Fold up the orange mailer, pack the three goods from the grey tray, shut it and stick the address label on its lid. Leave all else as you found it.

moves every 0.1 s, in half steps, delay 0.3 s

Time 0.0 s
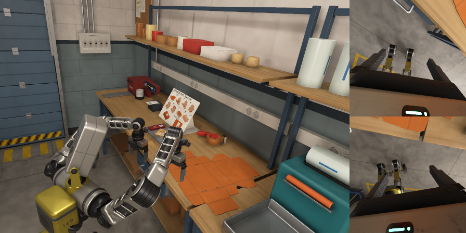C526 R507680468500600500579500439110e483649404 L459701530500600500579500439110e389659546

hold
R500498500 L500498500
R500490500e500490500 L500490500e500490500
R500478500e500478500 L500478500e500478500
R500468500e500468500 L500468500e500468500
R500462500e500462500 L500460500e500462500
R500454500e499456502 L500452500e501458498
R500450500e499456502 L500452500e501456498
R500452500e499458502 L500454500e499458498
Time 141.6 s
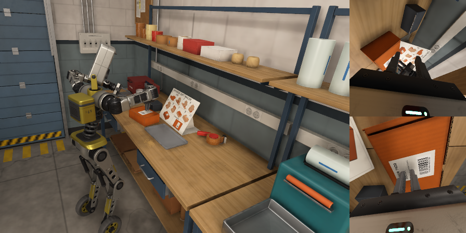C526 R450706723491599510426500433013e468640648 L404684761591541504538414534040e289641735

hold
R498492499
R494474495
R475474480e505470484
R459494462e509478483
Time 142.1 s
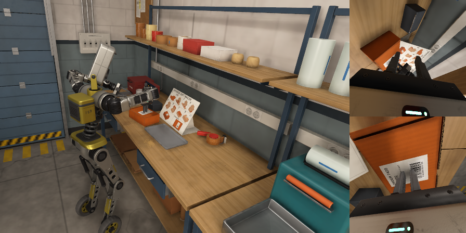C526 R448709720491599510425500433013e470640646 L404684761591541505538414534040e289641735

R470516471
R491530490
R500528500
R500510500500500500527
R505472490502500499500
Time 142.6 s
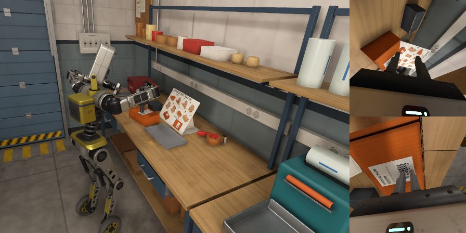C526 R442709715491599510425500433013e471638644 L404684761591541505538414534040e289641735

R517434480505500496500
R524416461507500496500
R530424443507500496500
R538436432505500496500
R543446428505500494500e527468412
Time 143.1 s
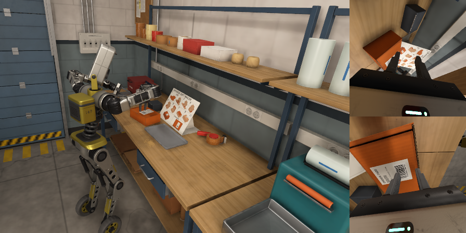C526 R444699710493599514425504434040e474632636 L404684761591541504538414534040e289641735

R544454424505500494500e524476407
R544460419505498496500e522490401
R546466417505498496500e518500396
R548468416505500494500
R546474419505500494500
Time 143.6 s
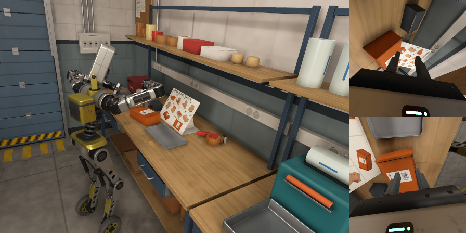C526 R454685692497598519426511434040e480625617 L404684761591541504538414534040e289641735

R540478427503500497500
R527486452501500498500
R513494479
R505500494
R502500499500500500500
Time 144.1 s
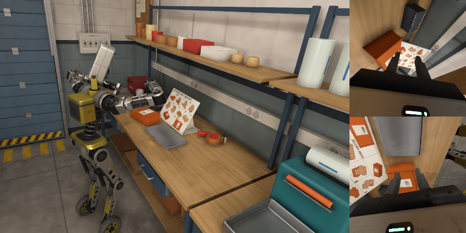C526 R466677671501597524426517435040e483628590 L404684761591541504538414534040e289641735

hold
hold
hold
hold
hold
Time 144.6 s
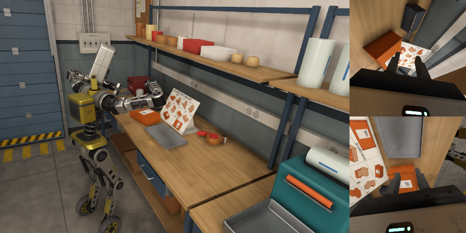C526 R467677669501597524427518434040e483629586 L404684761591541505538414534040e289641735

hold
hold
hold
hold
hold
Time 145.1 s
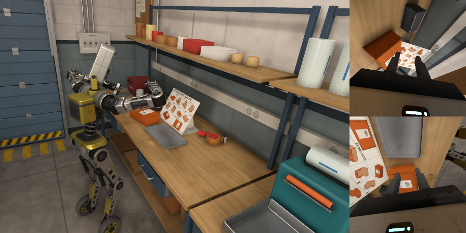C526 R467677670501597524427518434040e483629586 L404684761591541505538414534040e289641735

hold
hold
hold
hold
hold
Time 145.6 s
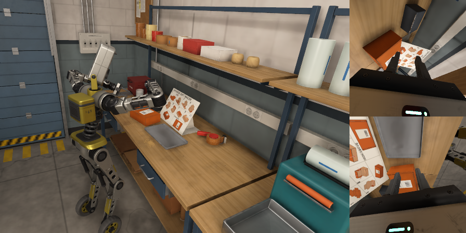C526 R467677670501597524427518434040e483629586 L404684761591541505538414534040e289641735

done
